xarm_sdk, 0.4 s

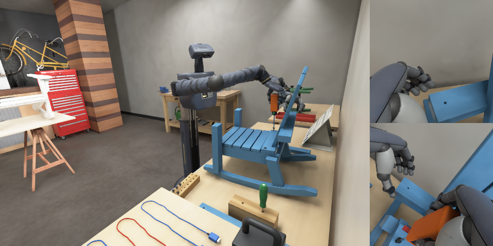R 582 120 410, 0 0 -100, 96 27 0, 36, tips 17 20 124, 21 71 125, 4 70 125, -13 70 121, -28 67 109. L 646 221 352, 18 -62 -76, -96 -27 0, 63, tips 15 -8 124, 21 -86 125, 4 -86 126, -12 -87 121, -28 -88 109. Base. Camera 1070 -1007 664, -74 60 -30, 65 76 -7
right.set_servo_cartesian([582.2, 120.4, 410.3, -179.9, -0.3, 105.8])
right.set_gripper_position(319)
right.move_thumb(17.1, 19.7, 124.1)
right.move_index(21.0, 71.0, 125.2)
right.move_middle(3.6, 70.3, 124.7)
right.move_ring(-12.6, 69.7, 121.2)
right.move_little(-27.5, 66.9, 109.2)
left.set_servo_cartesian([646.5, 221.5, 351.6, -179.9, -40.2, -74.2])
left.set_gripper_position(562)
left.move_thumb(15.0, -7.6, 124.4)
left.move_index(20.8, -85.9, 125.5)
left.move_middle(4.3, -86.3, 125.7)
left.move_ring(-12.4, -86.6, 121.5)
left.move_little(-27.9, -88.1, 109.2)
base.move(0.0, 0.0, 0.0)

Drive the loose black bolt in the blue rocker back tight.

right.set_servo_cartesian([582.7, 119.8, 407.0, -179.6, -0.1, 105.7])
right.set_gripper_position(185)
right.move_thumb(18.1, 50.8, 115.0)
right.move_index(20.6, 54.0, 121.0)
right.move_middle(4.0, 60.4, 121.7)
right.move_ring(-12.3, 66.9, 120.7)
right.move_little(-27.4, 66.8, 109.2)
left.set_servo_cartesian([652.1, 205.1, 330.9, -179.9, -40.2, -74.1])
left.set_gripper_position(561)
left.move_thumb(15.2, -7.9, 124.4)
left.move_middle(4.3, -86.7, 125.7)
left.move_ring(-12.4, -86.5, 121.5)
left.move_little(-27.8, -87.4, 109.2)
